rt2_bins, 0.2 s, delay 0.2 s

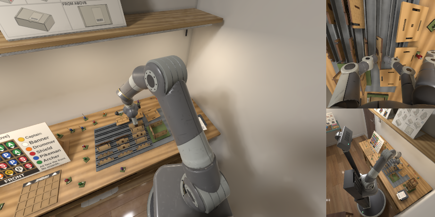R 527 322 913, 0 0 -100, 95 31 0, 15, tips 0 -20 176, 30 122 160, 0 18 178, -30 123 159. Base. Camera 16 150 1644, 64 -5 -77, -8 -100 0

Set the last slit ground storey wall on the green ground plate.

0 126 128 123 128 128 128 230 128 128 128 128 128 128 128 128 128 128 128 128 128 128 128
